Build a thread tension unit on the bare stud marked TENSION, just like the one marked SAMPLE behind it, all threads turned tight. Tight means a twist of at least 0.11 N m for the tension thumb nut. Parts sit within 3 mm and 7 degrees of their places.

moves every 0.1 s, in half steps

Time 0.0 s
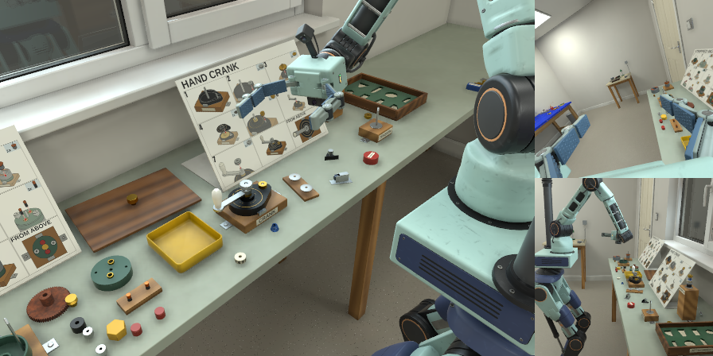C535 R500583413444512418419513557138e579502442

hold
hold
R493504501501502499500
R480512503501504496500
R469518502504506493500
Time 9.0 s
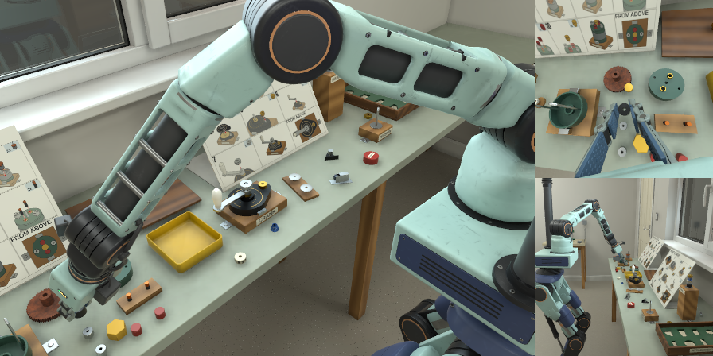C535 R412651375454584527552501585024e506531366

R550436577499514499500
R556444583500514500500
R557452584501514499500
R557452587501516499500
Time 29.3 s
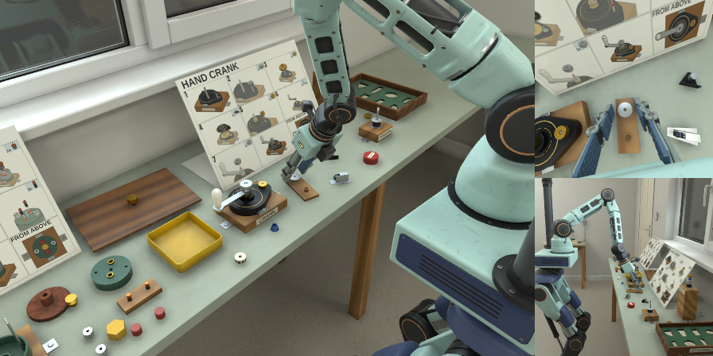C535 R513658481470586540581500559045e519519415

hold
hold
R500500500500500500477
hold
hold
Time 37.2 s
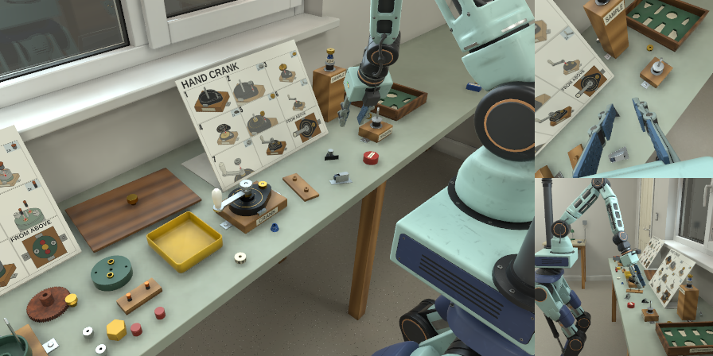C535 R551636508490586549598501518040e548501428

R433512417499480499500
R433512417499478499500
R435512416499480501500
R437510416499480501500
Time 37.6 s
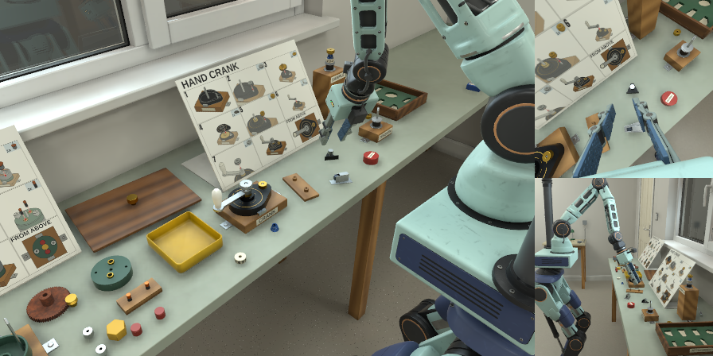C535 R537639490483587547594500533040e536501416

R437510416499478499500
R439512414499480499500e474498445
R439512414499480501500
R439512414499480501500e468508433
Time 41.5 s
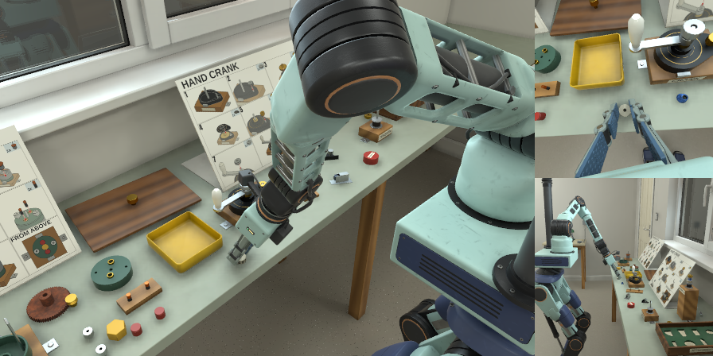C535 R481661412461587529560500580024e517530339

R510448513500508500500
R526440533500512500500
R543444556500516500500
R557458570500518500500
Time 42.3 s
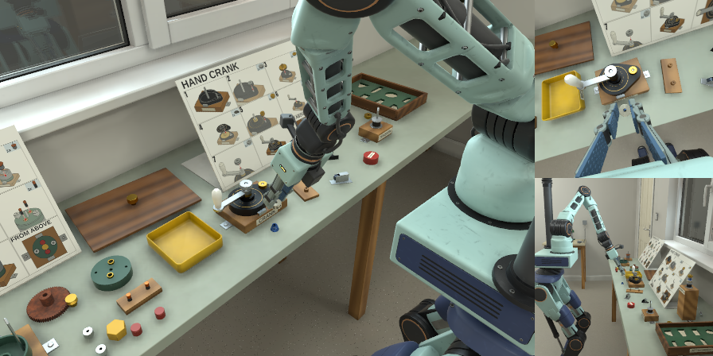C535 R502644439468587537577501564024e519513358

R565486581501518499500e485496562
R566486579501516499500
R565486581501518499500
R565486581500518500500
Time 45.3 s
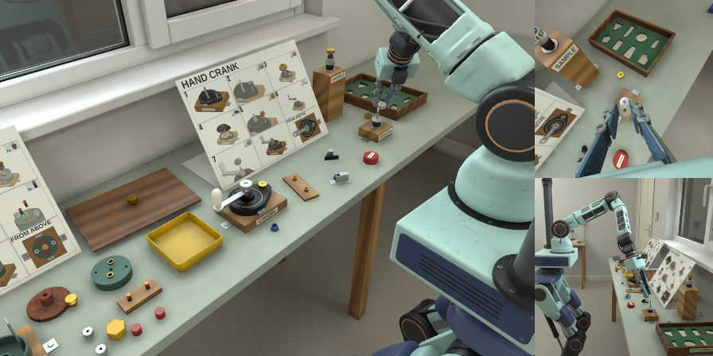C535 R579635535497587549600500506024e536525443

R500502520
R500504537
R498508533
R498510518
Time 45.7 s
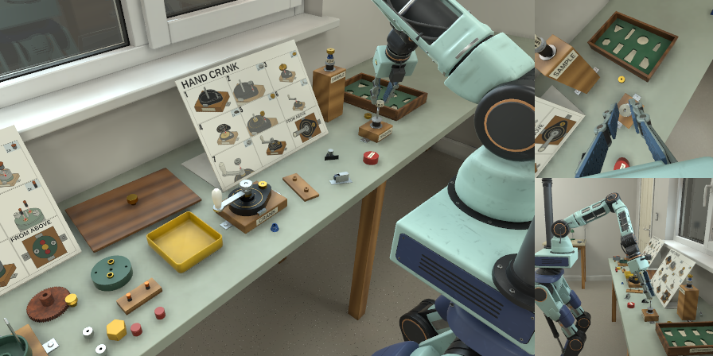C535 R579636541497588548600500506024e538528446

R499512507
R501514501
hold
R500502500
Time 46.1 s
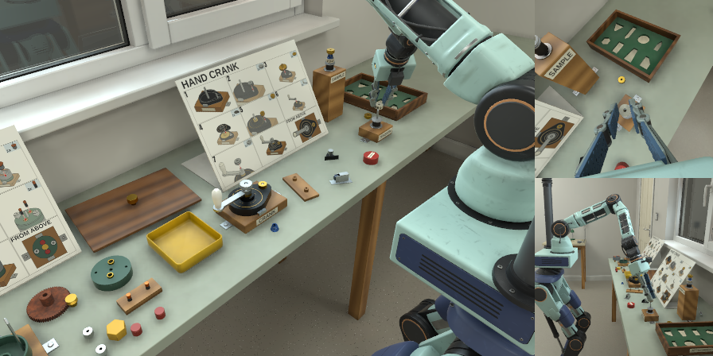C535 R578638541497587549600500506024e538530447

hold
hold
R500516500e497514506
R500532500e496524510
R501538501
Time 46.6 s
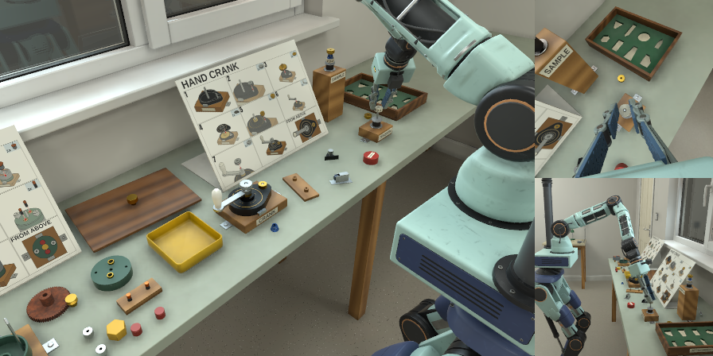C535 R578642541497587548600500506024e537532448

R500530500
R500520500
R500514500
R500506500
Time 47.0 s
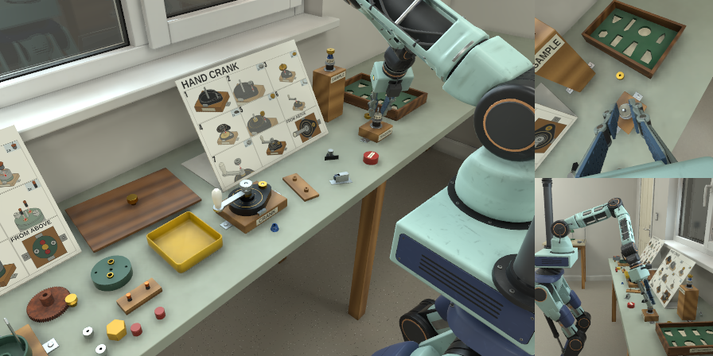C535 R578647541497587549600500506024e538535450

hold
hold
R500500500500500500516
hold
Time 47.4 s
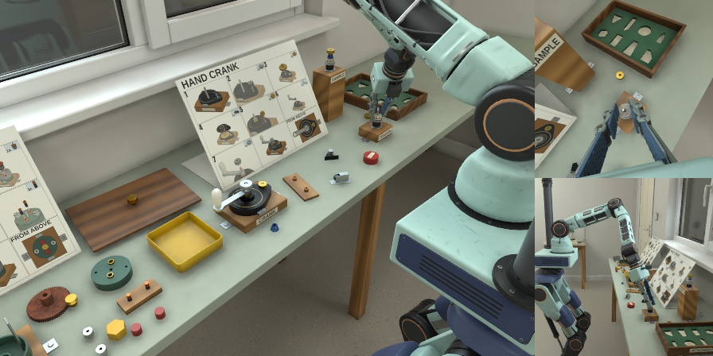C535 R578647542497587549600500506028e538535450

hold
hold
hold
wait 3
R500472500
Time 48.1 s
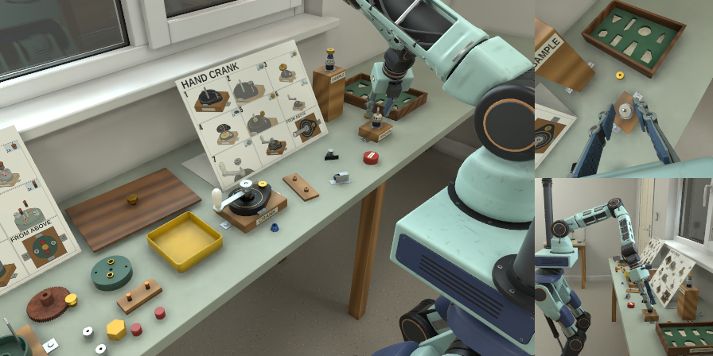C535 R578647542497587549600500506040e538535450

R497442497
R486430480500496500500e490454467
R474438461497490500494
R454462439497486500500
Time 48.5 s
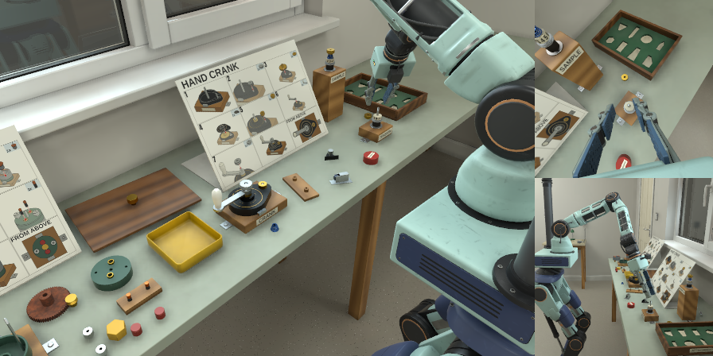C535 R575633537495588548600500509040e536525443

R442490420497486500500e472456440
R433504412499484499500e468464436
R435506413499486499500e472468437
R435508410497486500500e477468436
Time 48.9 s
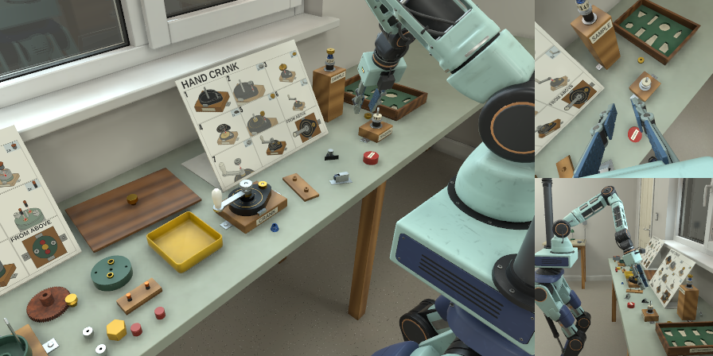C535 R562633519491588547598500520034e530516429

R436508412497484500500e480472436
R435510410497484500500e480476436
R435508410497486500500e481478435
R435510410497486500500e481482432
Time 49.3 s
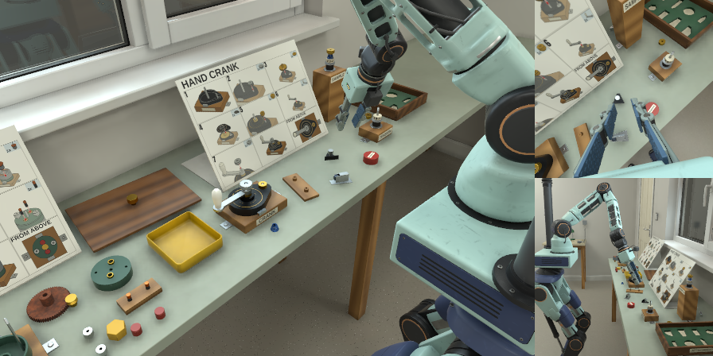C535 R547634499486588544595500531034e525511414

R436512412497484500500e484486432
R436512414497484500500e485488433
R436512414497486500500e487492432
R437516413497486500500
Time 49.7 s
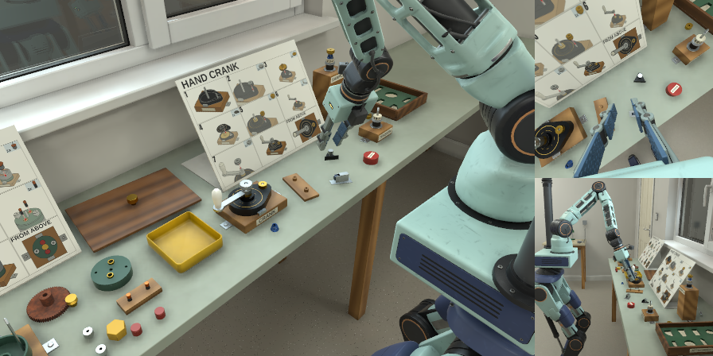C535 R533637479481589542591500542034e521508398

R437518410499484501500
R439518412499484501500
R436520412497486500500
R439522414499486499500
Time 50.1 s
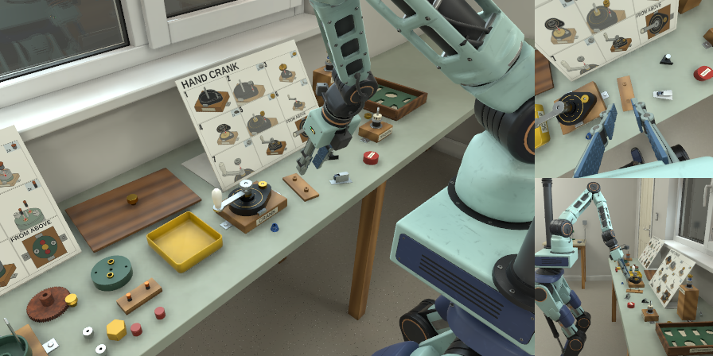C535 R520641460477589538586500552034e519508382

R439524414499484499500e492516424
R440526416497484500500
R443528422497488500500
R453530437500492500500
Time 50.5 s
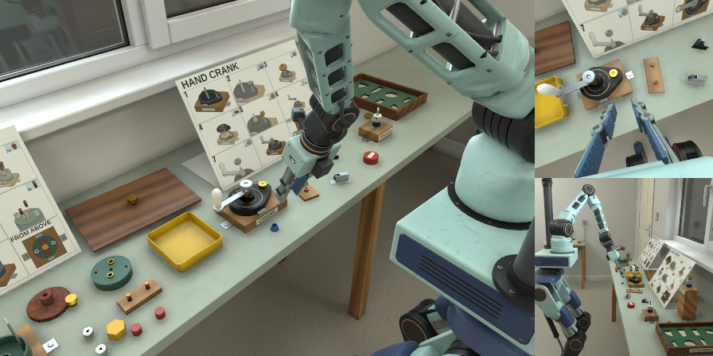C535 R507646441474590535580500560034e518512366

R462534453
R475536474499498501500
R483536491
R493524499
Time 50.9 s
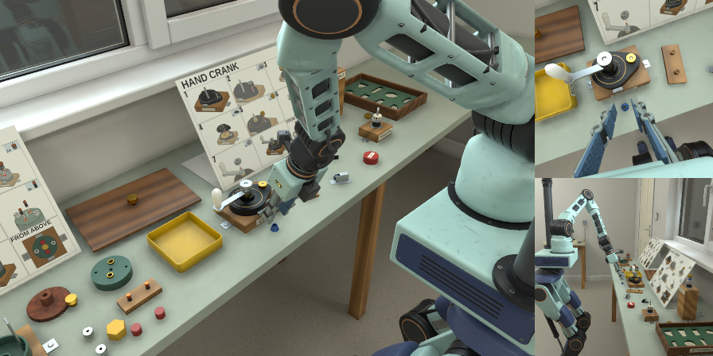C535 R500654434473590534579500562034e514520359

R499508499
hold
hold
hold
R499502501500500500493
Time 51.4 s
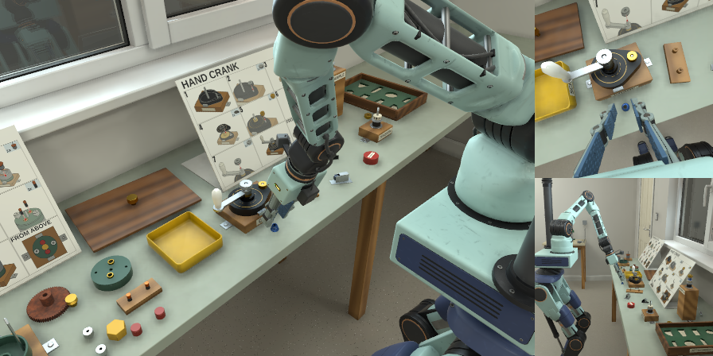C535 R500655434473590534578500562034e513521359

R497506503
R497510503
R497510503
R497510503
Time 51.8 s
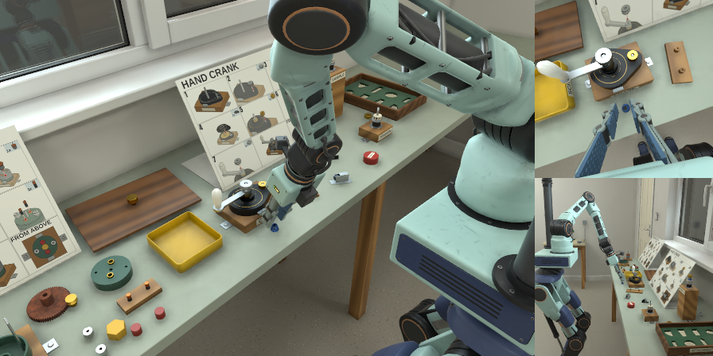C535 R500657434473590534578500562027e512523360

R497510506
R497510506
R499510504
R497510503
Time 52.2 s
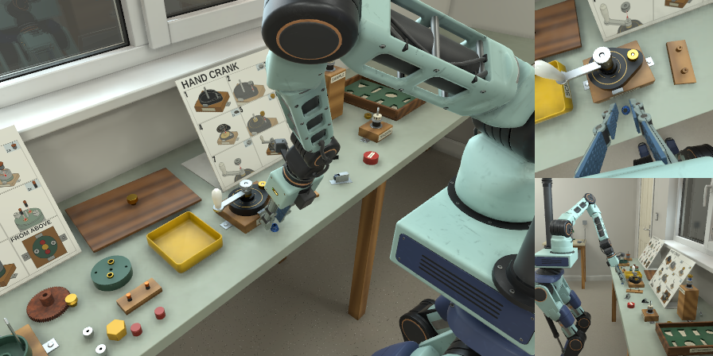C535 R499659436473590534579500562027e510526360

R497510503
R499508501
R501506499
R500506497
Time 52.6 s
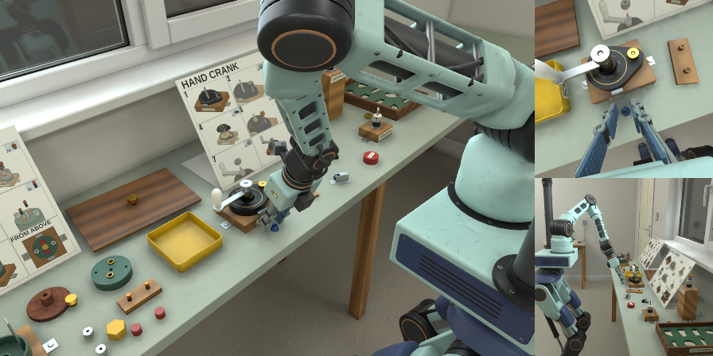C535 R499661436473590534578500562027e509528360

R500506500
R500506500
R500508500
R500508500
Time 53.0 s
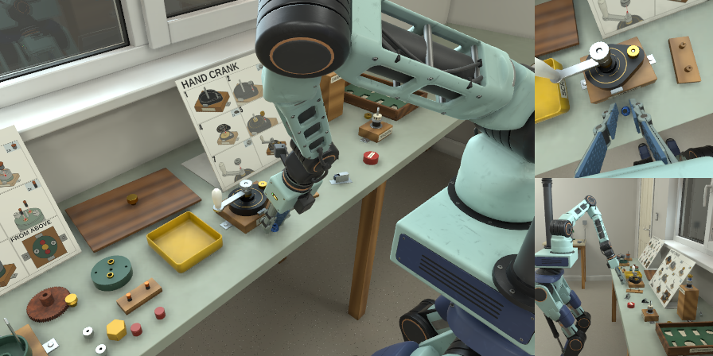C535 R499662436473590534579500562027e508529360

R500500500
hold
hold
hold
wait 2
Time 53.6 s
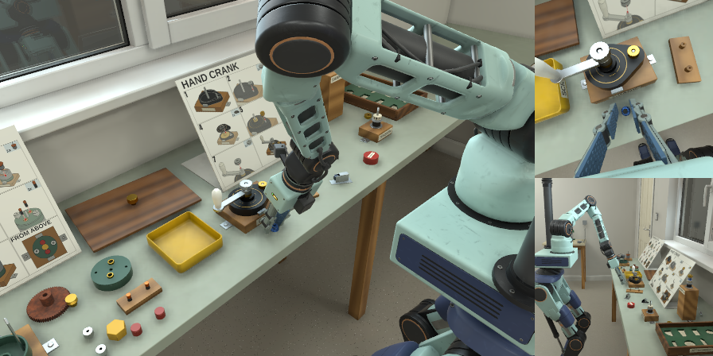C535 R499662436473590534578500562027e508529360

R501504501501500499495
R503508503501500499489
hold
hold
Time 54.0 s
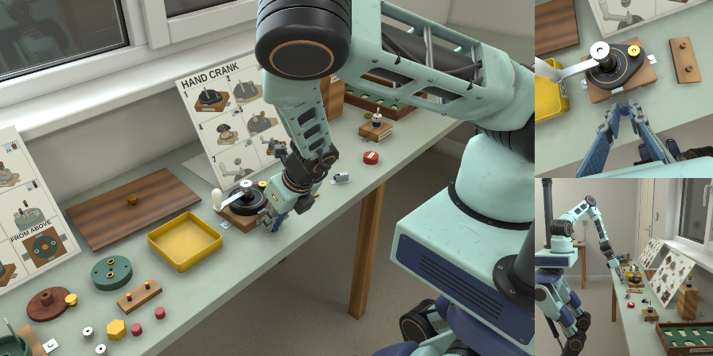C535 R499662436472590534578500562019e508529360

hold
hold
R503502503
R504498501
R501492501
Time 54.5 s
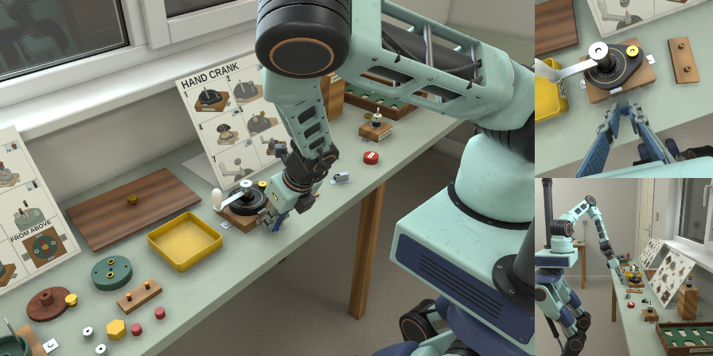C535 R499662436473590535578500562019e508529360

R500488500
R500488500
R500490500
R500494500
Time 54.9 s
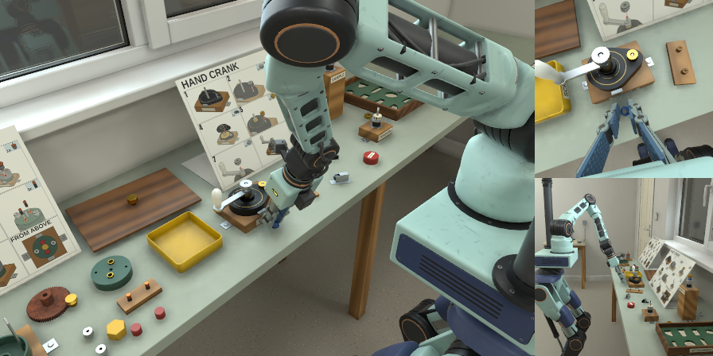C535 R499660436473590535578500562019e510526360

hold
hold
R513478510500504500500
R528458523500508500500
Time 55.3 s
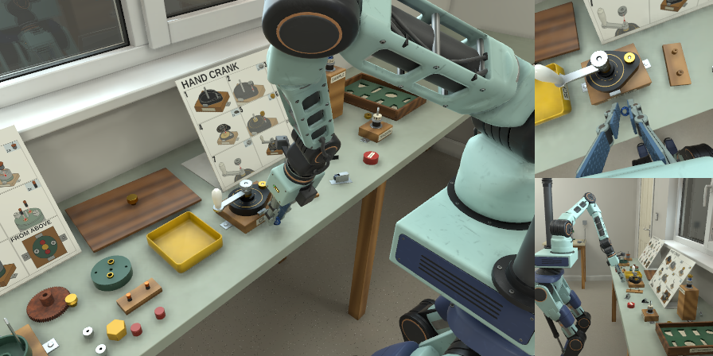C535 R501656437474590535580499560019e511524361

R553454543500512500500
R573464557500516500500
R581474563500516500500
R585476568500516500500
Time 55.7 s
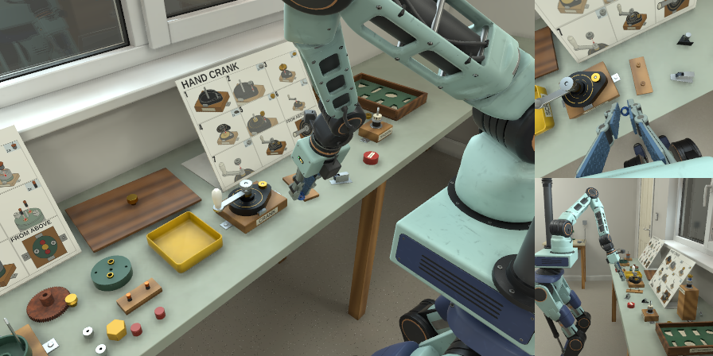C535 R517649450478590538586500551019e513516372

R583478567500516500500e499494568
R584480569500516500500e502496571
R581480572500516500500e509494578
R577478573500518500500e516490579
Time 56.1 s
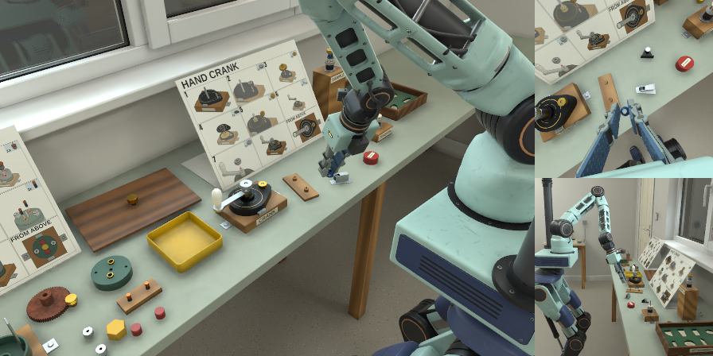C535 R535644466482590540592500540019e515515389

R574478576501518499500
R574478582501516499500
R570478583500516500500
R568478584500516500500e534494573
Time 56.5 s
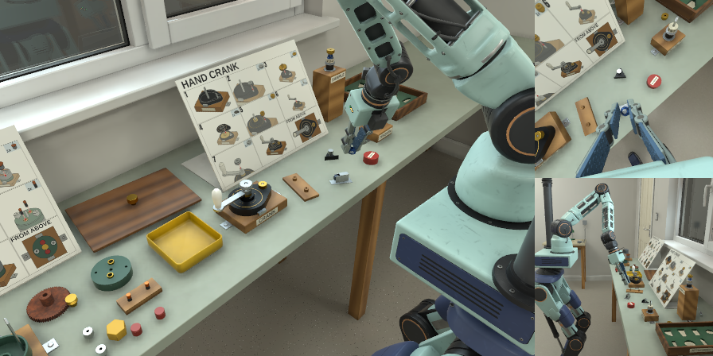C535 R551639484487590542596501529019e521512407

R565478587501516499500e530500565
R563478587501518499500e532502561
R558478588501518499500e532504558
R558478591501516499500e529512558
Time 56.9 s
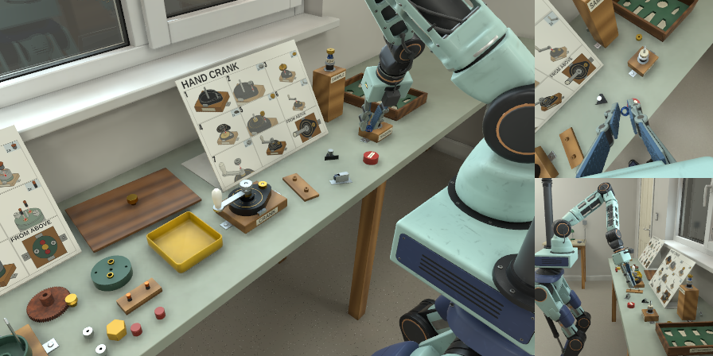C535 R564634504493590543599500516019e528512421

R557478593500516500500e525520557
R555480591500516500500e523526555
R546488578501512499500e518528550
R535498567503508500500e515530544
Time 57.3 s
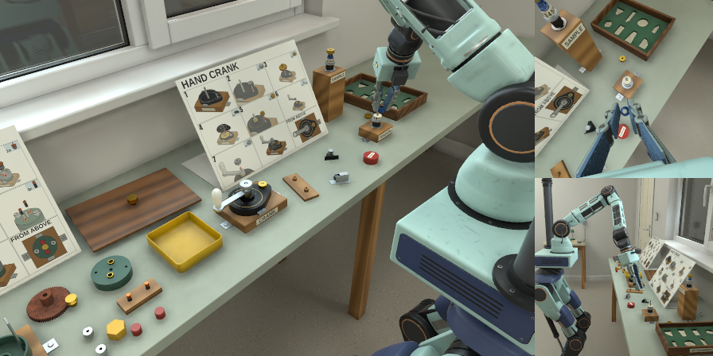C535 R575631522497590543600500506019e533517433

R523506564
R518514558
R509520550
R501522538
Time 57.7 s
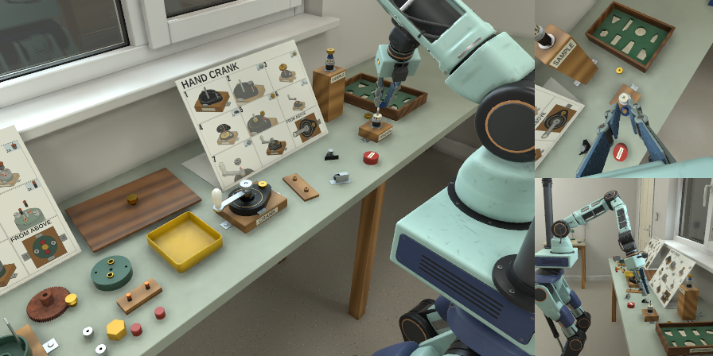C535 R579635534497590543600500505019e537524443

R498514521
R500504506
hold
hold
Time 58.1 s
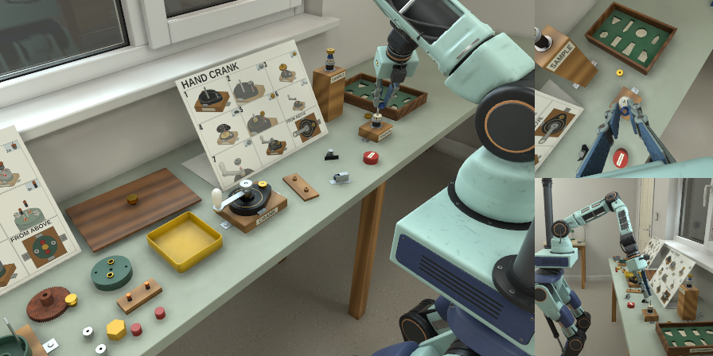C535 R579636536498590544600500505019e537526445

hold
R498500518
R498502535
R500512531
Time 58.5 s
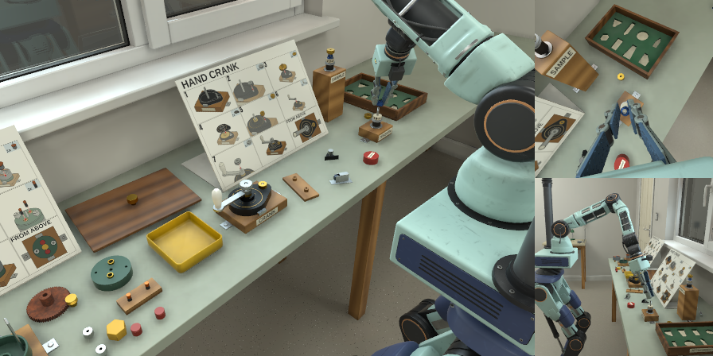C535 R578636541497590544600500505019e538528446

R500518517
R500520508
R500524503e497518508
R500524500e496518507
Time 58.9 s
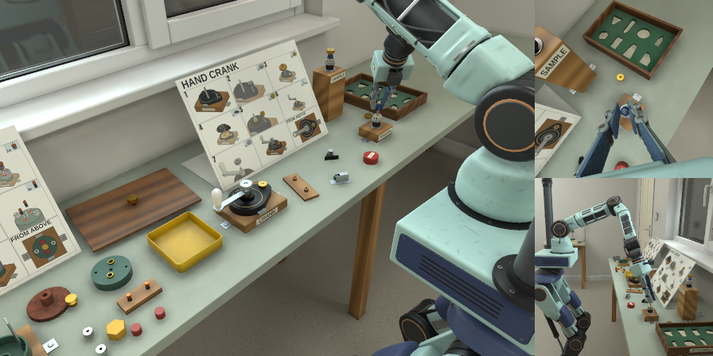C535 R578641542497590544600500505019e538532449

R500520500
R501516499
R500512500
R500508500
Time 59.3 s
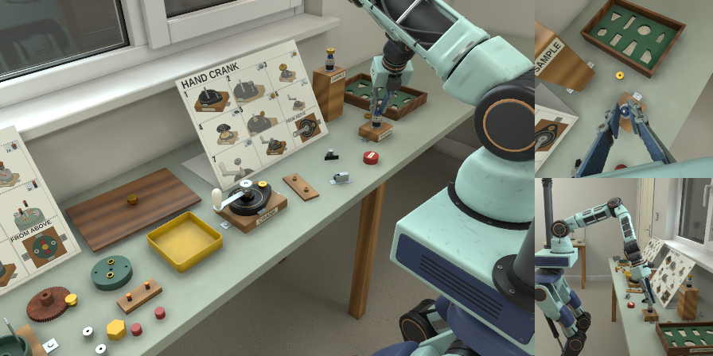C535 R578645542497590544600500505019e538535450

hold
hold
hold
R500498500500500500515
hold
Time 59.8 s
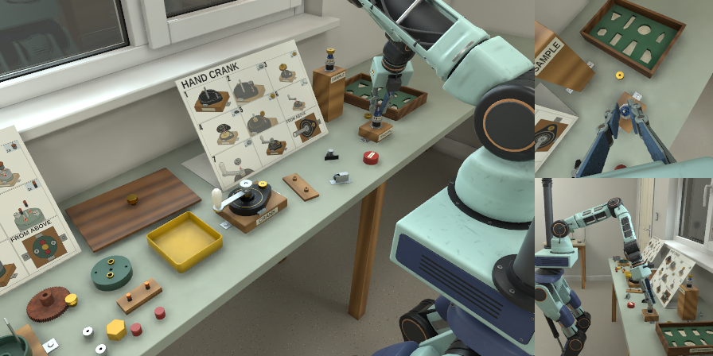C535 R578645542497590544600500505024e538535450

R500500500
hold
hold
hold
R500474500
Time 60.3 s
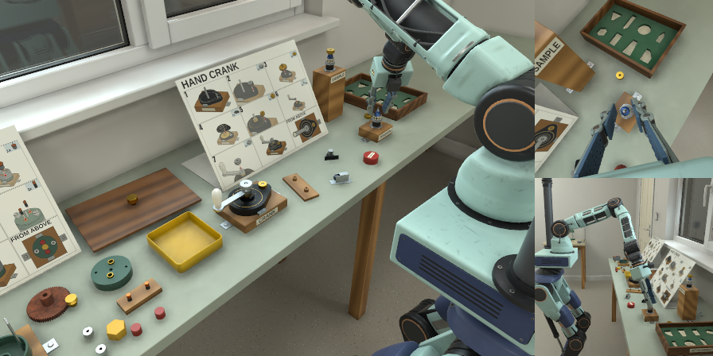C535 R578645542497590544600500505034e538535450

R500452506500500500506
R497466531503508500500
R496504562506516500500
R496534582507518499500e497574531
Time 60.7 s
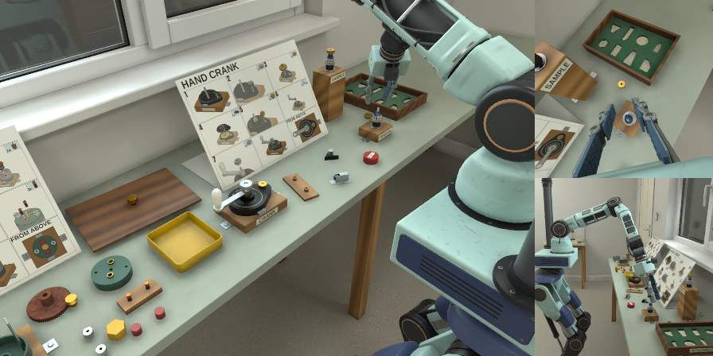C535 R578639549500589546600500499040e539535451

R496548585507518499500
R496552571507516499500
R501552555506512500500
R502548534
